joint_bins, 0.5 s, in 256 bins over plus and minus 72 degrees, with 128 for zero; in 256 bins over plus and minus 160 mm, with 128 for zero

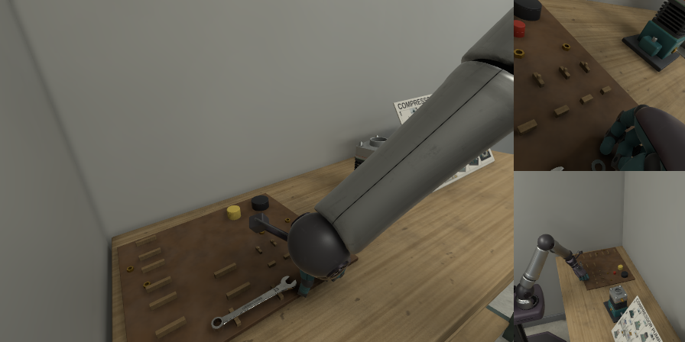R joints -17 33 28 109 -66 62 150, 475 185 4, 17 10 -98, 49 -87 0, 14, tips 17 27 106, 18 67 108, 7 44 74, -10 40 66, -21 39 59. Torso joints 595. Base. Camera 183 429 417, 82 -42 -40, -48 -87 -9

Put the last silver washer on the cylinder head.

128 128 128 128 128 128 128 11 128 132 128 129 121 128 128 128 128 128 128 128 128 128 128 128 128 128 128
